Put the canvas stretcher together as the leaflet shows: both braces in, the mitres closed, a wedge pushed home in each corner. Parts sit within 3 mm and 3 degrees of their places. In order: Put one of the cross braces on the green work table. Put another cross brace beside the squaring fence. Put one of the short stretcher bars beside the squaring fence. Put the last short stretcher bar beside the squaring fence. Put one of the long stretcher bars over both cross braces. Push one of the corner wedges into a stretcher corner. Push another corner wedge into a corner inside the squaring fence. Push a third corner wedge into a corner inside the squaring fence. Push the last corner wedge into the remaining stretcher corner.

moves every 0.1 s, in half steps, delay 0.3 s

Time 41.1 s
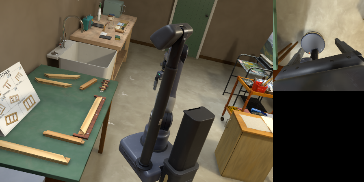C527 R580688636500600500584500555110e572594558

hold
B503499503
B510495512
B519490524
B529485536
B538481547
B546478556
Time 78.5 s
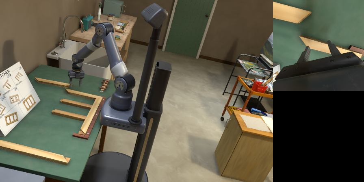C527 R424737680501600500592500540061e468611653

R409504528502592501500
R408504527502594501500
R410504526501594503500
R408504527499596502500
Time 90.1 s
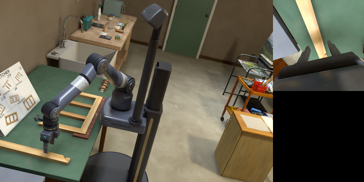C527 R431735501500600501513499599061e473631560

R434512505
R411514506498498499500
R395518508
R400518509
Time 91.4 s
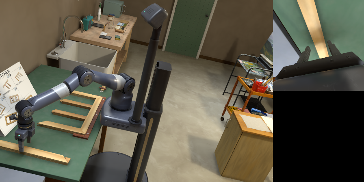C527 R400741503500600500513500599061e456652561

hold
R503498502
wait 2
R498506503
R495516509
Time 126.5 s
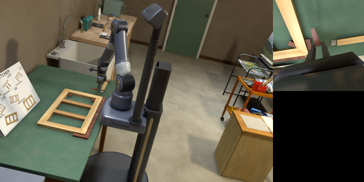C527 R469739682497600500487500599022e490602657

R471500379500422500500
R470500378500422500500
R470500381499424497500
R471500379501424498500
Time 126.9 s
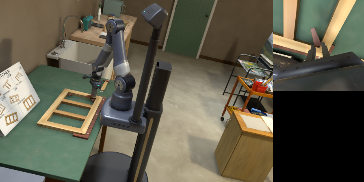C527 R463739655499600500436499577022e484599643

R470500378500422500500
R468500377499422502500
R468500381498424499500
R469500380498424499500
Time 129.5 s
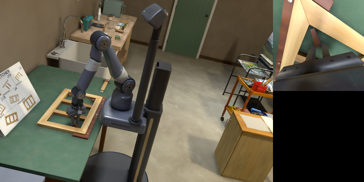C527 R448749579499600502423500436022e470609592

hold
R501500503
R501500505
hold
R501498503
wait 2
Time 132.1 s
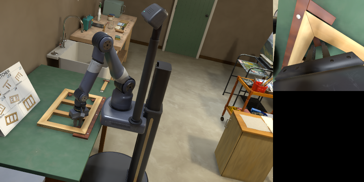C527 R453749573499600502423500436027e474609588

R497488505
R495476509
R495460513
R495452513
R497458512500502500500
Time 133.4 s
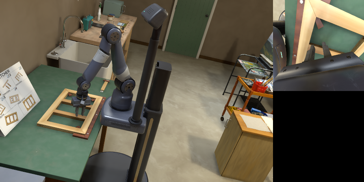C527 R453736589500600501411500454027e483599604

R517504628500558500500
R517504628499558502500
R517504628500556500500
R516504627500556500500
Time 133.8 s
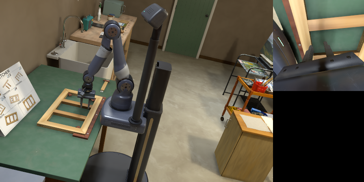C527 R457737619500600499400500499037e482597623

R514504626500556500500
R515504629500556500500
R517504626500554500500
R521504626500552500500
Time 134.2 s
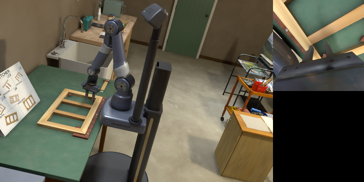C527 R461738647499600497409500541037e484598640

R524504625502550501500
R530504627502546501500
R537504623500540500500
R538504624500538500500
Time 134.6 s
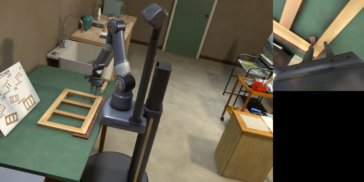C527 R465739674497600497432501573037e488602655

R538504624502538501500
R538502622502538501500
R538502622500538500500
R538502622500538500500
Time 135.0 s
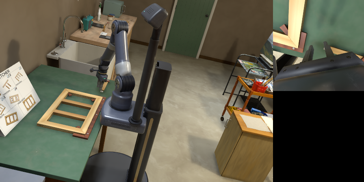C527 R473740701495600497457501590037e494607669

R539504623502538501500
R536502616502536501500
R534502608502534501500
R525502580502526501500
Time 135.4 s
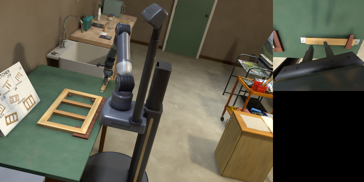C527 R481740727494600498485501599037e500614681

R516500551502518501500
R507498523
hold
hold
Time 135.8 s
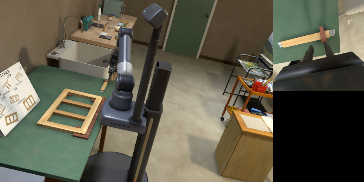C527 R488741747493600500507501600037e504622689

hold
hold
hold
R498500496
hold
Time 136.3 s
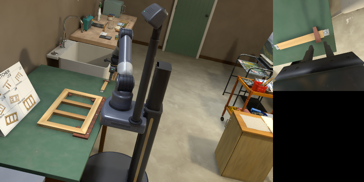C527 R488741749493600501509500600037e504622690

R499498497
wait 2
R500508500
R499518502
R499526502
R501528503
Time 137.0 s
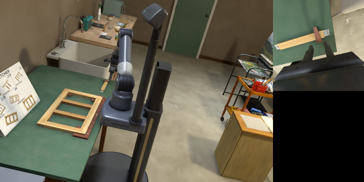C527 R488741749493600501509500600037e504622689

R501524503
R500516500500500500496
hold
R499500497500500500466
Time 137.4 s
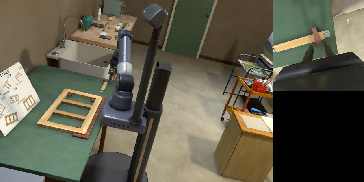C527 R488747749493600501509500600037e503626693

hold
hold
hold
hold
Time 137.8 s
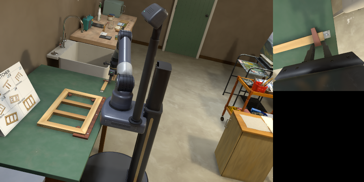C527 R488748749493600500509500600023e503626693

R500486500
R499474497
R496460486
R489456471500496500500
R477466440501492498500
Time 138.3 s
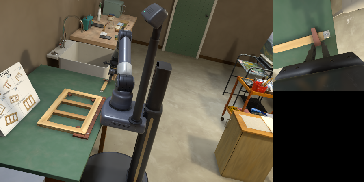C527 R488747750493600501509500600022e503626693

R467486411499488497500
R458496394499486497500
R455500383498484499500
R454500380498484499500
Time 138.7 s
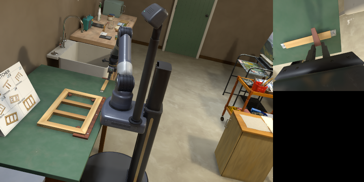C527 R485739740494600501505500600022e502618686

R454500380499484497500
R454500380501484498500
R455498383500484500500
R454498385498484499500
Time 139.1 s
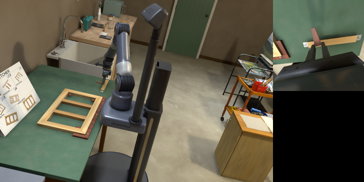C527 R473739712496600500492500600022e494608671

R454500385498484499500
R455502383498484499500
R454500385498484499500
R452500384498484499500
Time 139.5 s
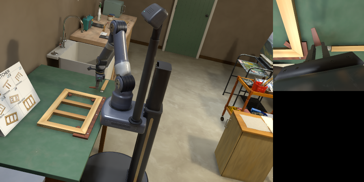C527 R463739687497600500480500598022e488604659

R456500386500484500500
R454500385500484500500
R452500384498484499500
R452500384498484499500
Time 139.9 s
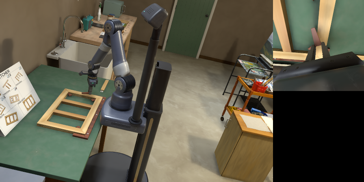C527 R455739665498600500469500595022e482602649

R454500385498484499500
R452498384498484499500
R450498383498484499500
R451500381499484497500
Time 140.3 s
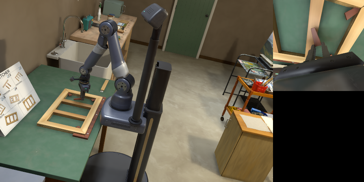C527 R444740637499600500457499590022e474601631

R450500383499484497500
R451500386498484499500
R453502387500486500500
R457508399500486500500
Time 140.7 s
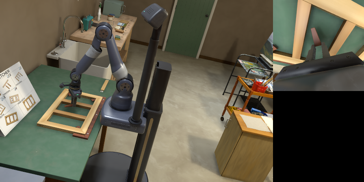C527 R435740614501600501447500585022e471603619

R461518412498488499500
R473536443498492499500
R487546471
R491542488
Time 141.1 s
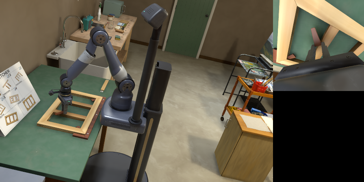C527 R425742589502600502438500578022e464609603

R491530492
R491516495
R493506496
hold
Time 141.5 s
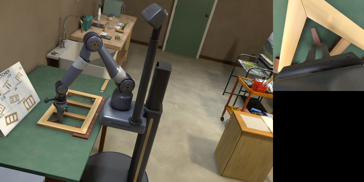C527 R422750584502600501436500577022e458616599

hold
hold
R497496498500498500500
R492490493500496500500
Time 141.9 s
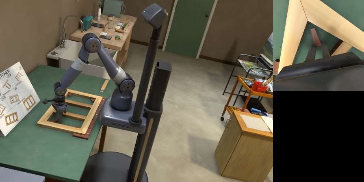C527 R421751584502600501436500577022e457617598

R491488492
R491492495
hold
R500498500
hold
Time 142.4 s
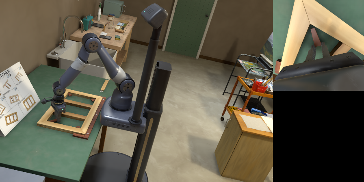C527 R420749582502600501435500576022e457617598

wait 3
R502498504
R504498505
hold
hold
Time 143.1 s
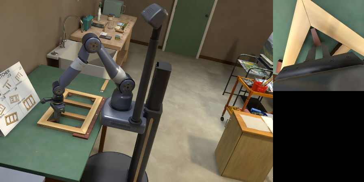C527 R419749582502600501435500576022e457617598

hold
R498498499
R497498498
R495498497
R495498497
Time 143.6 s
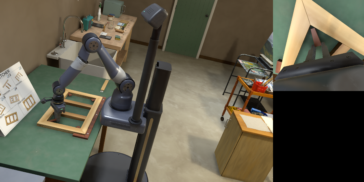C527 R419749582502600501435500576022e458617598

hold
hold
R502500501
hold
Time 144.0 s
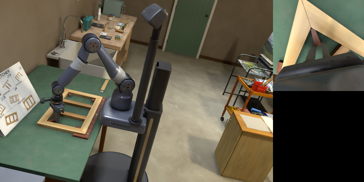C527 R418749581502600501435500576022e457617598

hold
R498498499
R493498496
R489498491
R487500490
R488500488
R488498488
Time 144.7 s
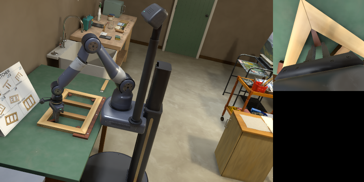C527 R417749580502600501435500576022e457618597

R492498493
R495498497
hold
hold
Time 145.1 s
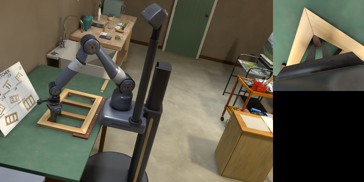C527 R414749577502600502435500576022e456619596

hold
R502498501500498500510
R502498501500500500505
R502500501500500500500
hold
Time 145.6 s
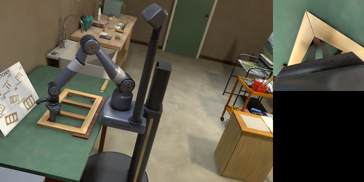C527 R414749577502600501435500576022e456619596

R504492505
R508480507
R510466511
R510454511
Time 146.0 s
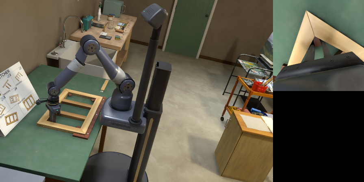C527 R414749577502600502435500576027e456619596

R510452511
R509458508500502500500
R515454518500508500500
R527436537500516500500
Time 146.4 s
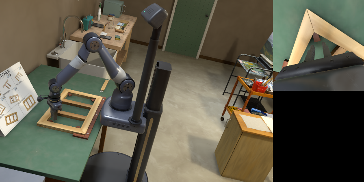C527 R415741579502600502435500576027e461613599

R541420557499524502500
R552412570499530502500
R556410575500534500505
R557408577500536500500
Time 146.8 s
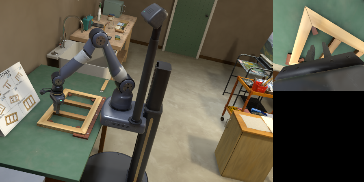C527 R420729584501600501441500581027e472604606

R558410576500534500500
R556412575500532500500
R547426562500528500500
R531450542500520500500
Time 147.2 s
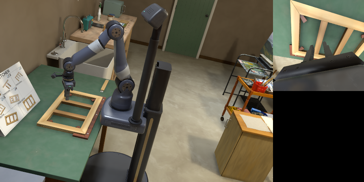C527 R430712598500600500461500592032e489595615

R516472524500512500500
R506490510
hold
hold
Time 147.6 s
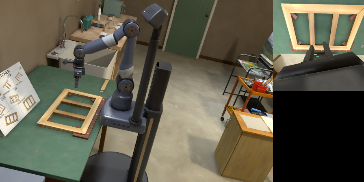C527 R440696612499600499481500598032e511591622

hold
hold
hold
hold
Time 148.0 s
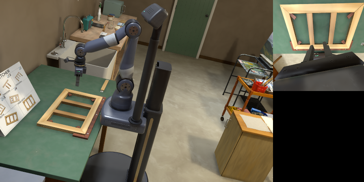C527 R440695612500600500482500598032e512591622

hold
hold
hold
hold
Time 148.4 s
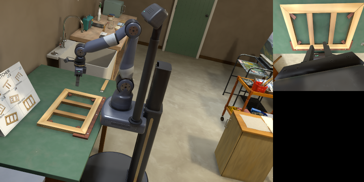C527 R440695612500600500482500598032e512591622

hold
hold
hold
hold
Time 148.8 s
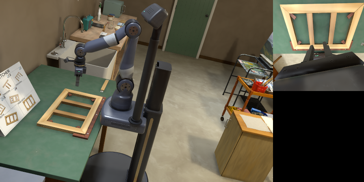C527 R440695612500600500482500598032e512591622

done
